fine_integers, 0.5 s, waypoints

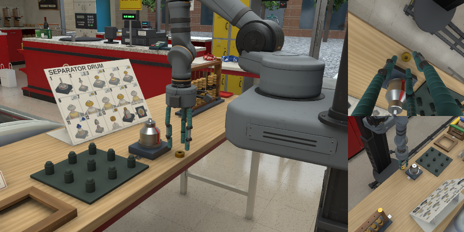R 404 -135 848, -1 0 -100, -94 35 1, 54. Base. Camera -34 749 1263, 44 -84 -31, -88 -47 2
40445,-13468,84798,17887,-25765,-76,5352,0,0,0

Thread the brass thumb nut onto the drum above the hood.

40416,-13376,81665,18039,-25658,-71,5355,1,-22,-1
